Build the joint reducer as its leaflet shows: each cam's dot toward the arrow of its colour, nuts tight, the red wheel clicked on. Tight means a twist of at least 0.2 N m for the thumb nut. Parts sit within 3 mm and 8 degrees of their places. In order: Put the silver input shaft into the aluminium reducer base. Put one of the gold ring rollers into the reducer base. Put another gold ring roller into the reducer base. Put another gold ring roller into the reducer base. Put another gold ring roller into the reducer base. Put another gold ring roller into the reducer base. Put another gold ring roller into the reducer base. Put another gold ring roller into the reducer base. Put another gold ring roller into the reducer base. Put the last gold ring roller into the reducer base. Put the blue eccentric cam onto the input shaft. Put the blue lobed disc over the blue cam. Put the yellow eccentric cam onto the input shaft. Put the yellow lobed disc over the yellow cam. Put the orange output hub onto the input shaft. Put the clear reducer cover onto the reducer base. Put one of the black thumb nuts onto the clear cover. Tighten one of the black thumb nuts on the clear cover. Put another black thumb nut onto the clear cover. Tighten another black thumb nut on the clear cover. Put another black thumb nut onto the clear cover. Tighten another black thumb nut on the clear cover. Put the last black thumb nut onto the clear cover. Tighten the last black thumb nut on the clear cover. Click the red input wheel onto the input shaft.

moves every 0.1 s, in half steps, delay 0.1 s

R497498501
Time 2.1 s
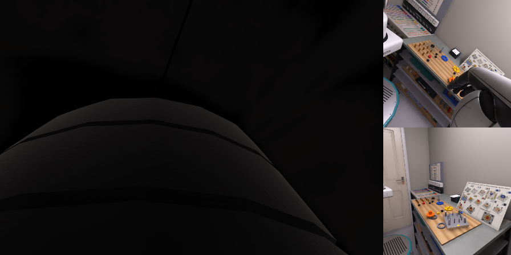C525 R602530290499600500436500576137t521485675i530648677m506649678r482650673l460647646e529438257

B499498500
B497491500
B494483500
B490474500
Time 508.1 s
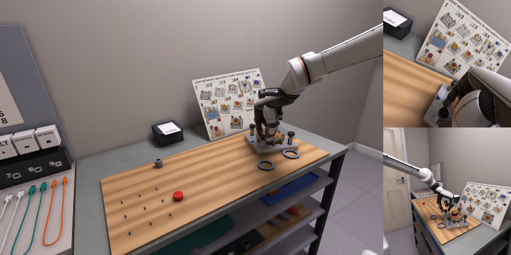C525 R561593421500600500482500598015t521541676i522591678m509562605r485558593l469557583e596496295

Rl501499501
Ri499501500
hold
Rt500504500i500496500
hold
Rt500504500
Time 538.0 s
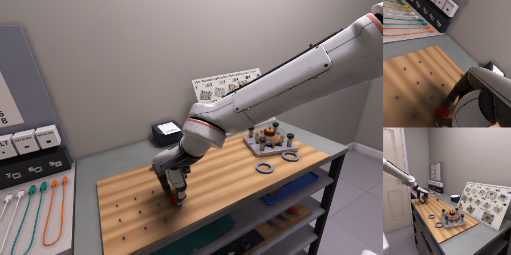C525 R476606362500600500435500576012t521544677i521591679m509562605r486557594l470556585e584497297

Rt502512496i502488496m500500497r500500497l500500497
Rt502523492i503481493m500499495r500500496
Rt503526491i504478492m500499495r500500496l501500496
R502492501t502525492i504476492m500500495r500500496l501501496
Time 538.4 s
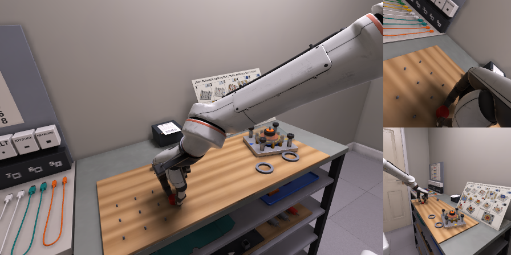C525 R476607362500600500435500576009t522545676i522590678m509561601r486557590l470556581e584497297

R502482501m500500495r500500496
R505464504r500501496l501501497
R510446507t502517495i502483495m500500496r500501496l500501497
R528434519500504500500t501514496i501486496m500500496r500501496l500501497
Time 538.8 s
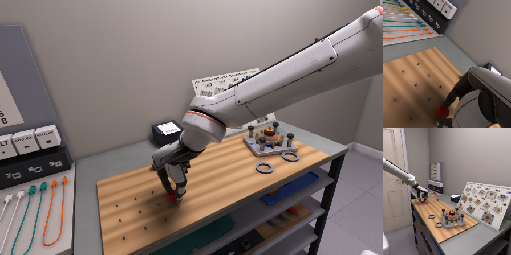C525 R477599362500600500435500576010t522545676i522590678m509562596r486558586l470557577e587496296

R551434537500506500500t501512497i501487497m500500496r500501496l500501497
R568440551500506500500t501514496i502485496m500500496r500501496l500501497
R578454558498506499500t502517495i503483495m500501496l500501497
R583466562499508497500t502520494i503480493r499502498l500501498
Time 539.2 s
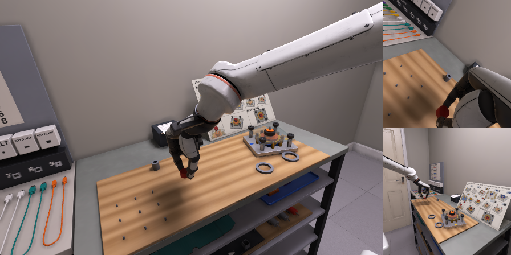C525 R490587372499600499439500579010t522545676i522590678m509562591r486559581l469559573e596496291

R589472565501508498500t502522493i503478492m500502498r499502498
R587478565501506498500t503524492i504476492
R587482565501506498500r500501499
R588484567501508498500
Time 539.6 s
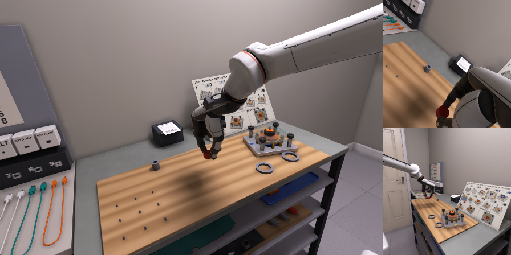C525 R509582386499600499443501582011t522545676i522589678m510564589r486560580l469559572e600496287

R590484568501508498500
R589486565501506498500
R590488568501506496500
R587490565501508498500
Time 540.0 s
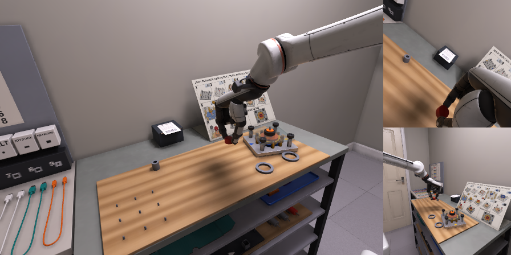C525 R528579401499600498447501585010t522545676i522590678m510564589r486561580l469559572e599496287

R588492567503508499500
R590492568503508499500
R589494565501506496500
R589496565501506496500
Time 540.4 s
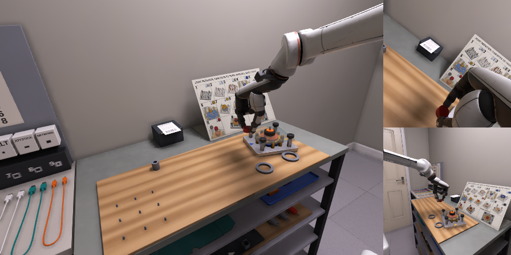C525 R547577416499600499451501587010t522545676i522590678m510564589r486561580l469559572e596496292

R590500568501508498500
R583504562501508498500
R571508554503506499500
R556516543503506499500
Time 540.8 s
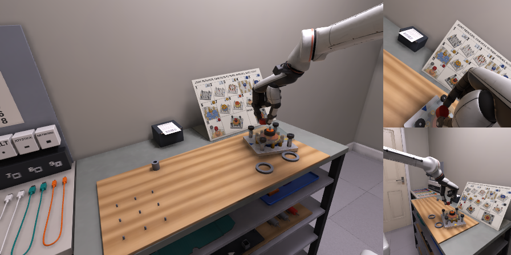C525 R565578429499600498456501590010t522545676i522590678m510564589r486561580l469559572e595496301

R539522529
R524526516
R509522505
R501514498
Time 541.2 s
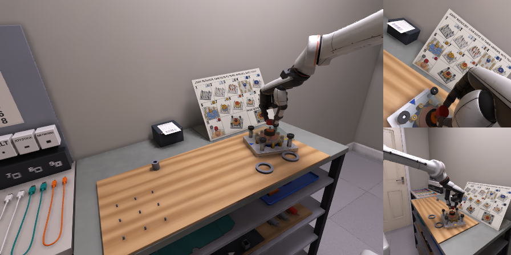C525 R571584434499600499457501590010t522545676i522590678m510564589r486561580l469559572e596497306

R499504497t502517495i502483495
Rt501510497i501490497
Rt501510498
hold
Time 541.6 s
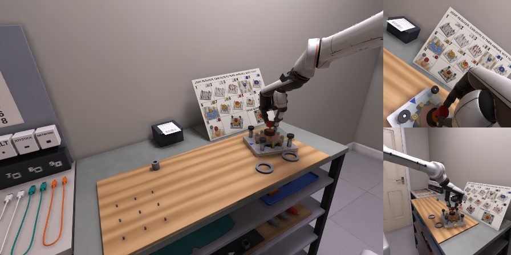C525 R571584434500600499457501590011t522545676i522590678m510564589r486561580l469559572e596497306

hold
hold
R499498497
hold
hold
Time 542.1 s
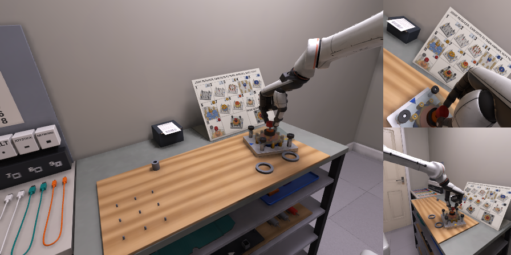C525 R571584433500600499457501590012t522544677i522590678m510564589r486561580l469559572e596497305

hold
R501500498t502514496i502487496
R503500497497500501500
R504500495
R503502497499500502500
R501504498
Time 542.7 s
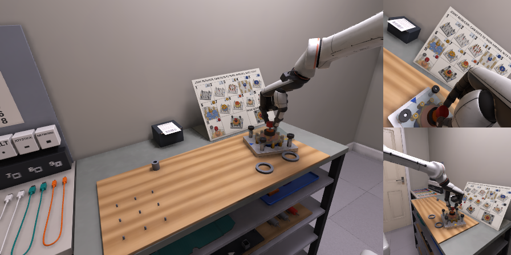C525 R571585433499600498457501590011t522545677i522590678m510564589r486561580l469559572e596497306

R501506498
R501508498
R501510498
R500510500
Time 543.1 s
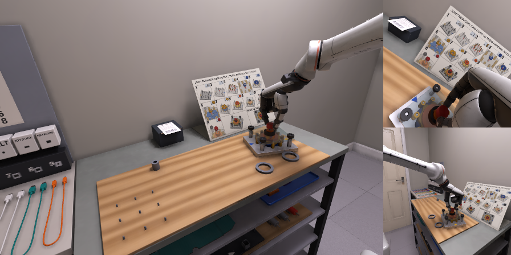C525 R571586433499600498457501590011t522545677i522590678m510564589r486561580l469559572e596497306

R500510500
R501508498
hold
Rt501515496i502485496
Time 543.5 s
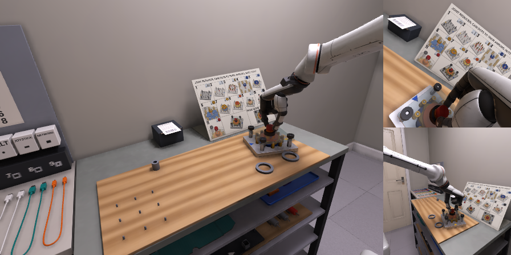C525 R571588433499600498457501590011t522545677i522590677m510564589r486561580l469559572e596497307

Rt501518495i503482495
Rt501521494i503479494
R501498498t502526491i504475491
R501494498t503529490i505472490
R500492500t503527491i505473491
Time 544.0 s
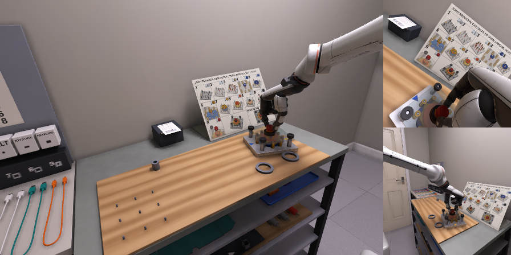C525 R571588433499600498457501590010t522545676i522589678m510564589r486561580l469559572e596497306

R500490500t501519494i503480494m500500499r499501499l500501499
Rt501514496i502485496
Rt501513496i501487496
Rt502516495i503483495l501499500
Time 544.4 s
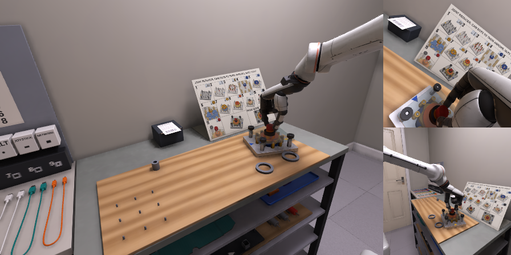C525 R571587433499600498457501590011t522545676i522590678m510564588r485561579l468560571e596497306

Rt502520494i503480494m500500501l501499501
Rt502523493i503477493
R501498498t502527491i504473491
R501502498t503530489i505470489
R501504498
R501504498t503523492i504477492
Rt502516496i503484495m500501499r500501499l500500499
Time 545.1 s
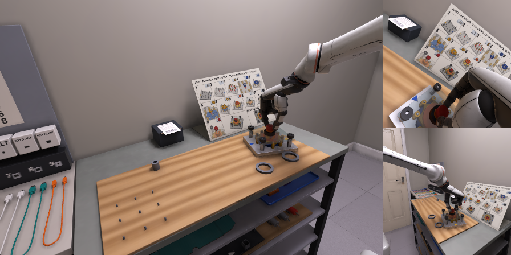C525 R571588433499600498457501590010t522546676i522589678m510564589r485561579l469560572e596497306

Rt501513497i502487496
Rl501500500
Rm500500501
hold
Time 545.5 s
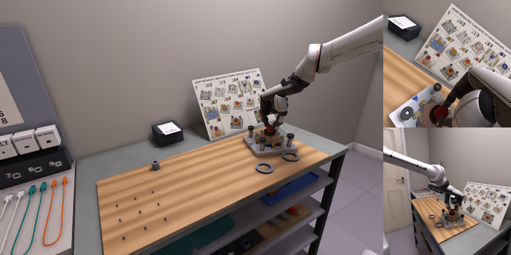C525 R571588433499600498457501590012t522544677i522590678m510565588r485562579l468560572e596497306

Rt501507498i501493498l500500501
Rt501500500i500499500m500500499l499500500
Rt500499500i500501500
Rt500498500i500501500
Rt500498500i500502500l501500500
Rt500497500i500503500
Rt500492500i500508500m500497504r500500504l501500502
Rt500493500i500506500m499496510r500497508l501498504
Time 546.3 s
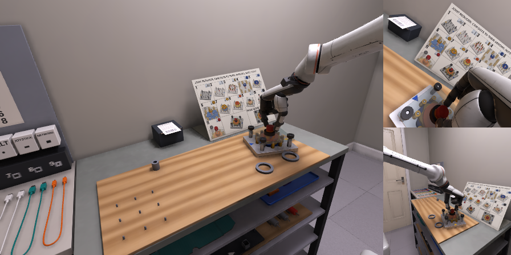C525 R571588433499600498457501590019t522539677i521595678m510564588r485562579l468560572e596497307

Ri500503500m499499509r500496510l501498506
Rt500499500m499500509r500498505l502497509
R501492498m500501507r500500503l501499505
R501478498m500500507r500500503l500500504
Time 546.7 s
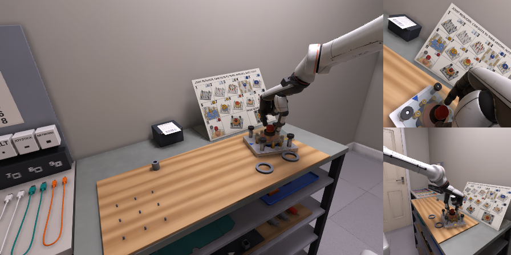C525 R571588433499600498457501590024t522535677i522598678m509561600r486559588l469556581e596497306

R501460498m500500503l501500502
R501448498m500500503r500500503l501500502
R497440495r500500502l501500502
R494438492r500499502l501499502
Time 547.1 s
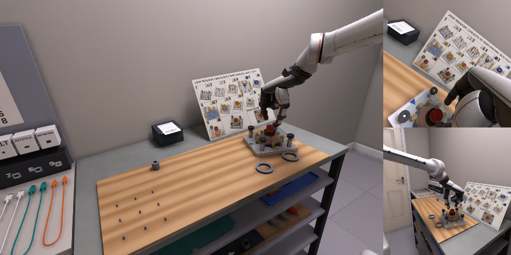C525 R571578432499600498457501590024t522535677i522598678m509561604r486559591l469557583e596496304

R488434484
R482438478r500499501
R473446466r500499501
R464454455
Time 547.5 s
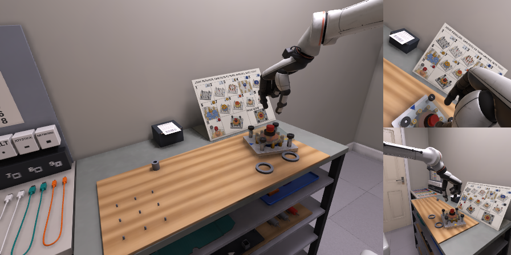C525 R567565428499600499457501590024t522535677i522598678m509561605r486557593l470555584e596496298

R458464447
R453476441
R453484443
R459492450
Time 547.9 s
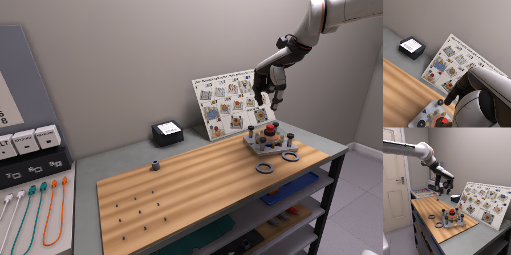C525 R557559416499600499457500590024t522535677i522598678m509561605r486557594l470555585e597496287

R471498464
hold
R499498497
R502498501
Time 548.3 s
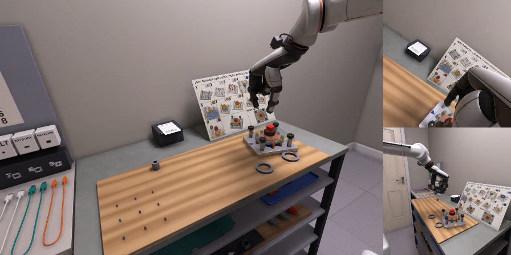C525 R554559411499600499457501590024t522535677i522598678m509561605r486557594l470555585e598496284

hold
hold
hold
hold
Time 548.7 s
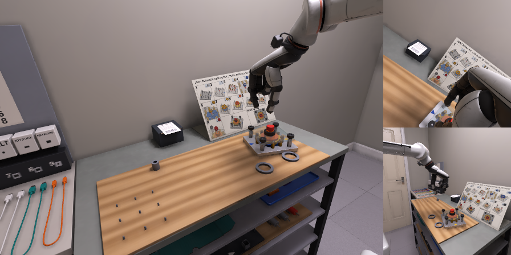C525 R554559411499600498457501590024t522535677i522598678m509561605r486557594l470555585e598496284

hold
hold
hold
hold
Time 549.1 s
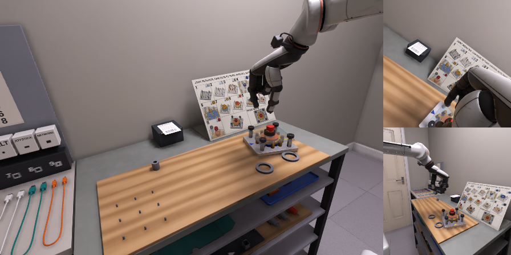C525 R554559411499600498457501590024t522535677i522598678m509561605r486557594l470555585e598496284

hold
hold
hold
hold
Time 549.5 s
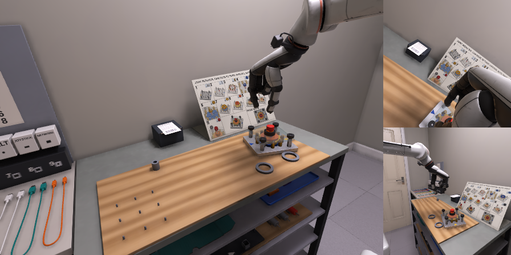C525 R554559411499600498457501590024t522535677i522598678m509561605r486557594l470555585e598496284

done
